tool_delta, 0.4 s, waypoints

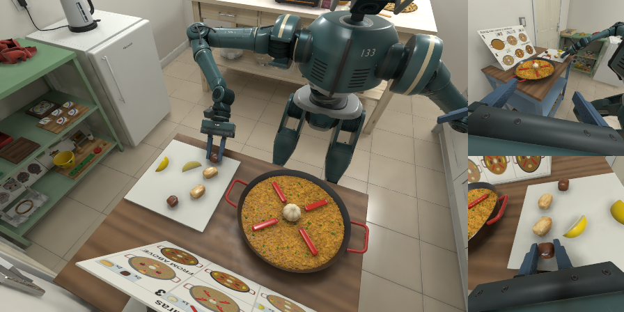R -72 630 540, -15 66 -74, -98 0 21, 30. L 572 429 452, -94 31 -10, -3 22 98, 110. Base. Camera 664, -1 76 65, 100 1 0

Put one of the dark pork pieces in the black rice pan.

R541491474500500500496 L500500500 B500500500
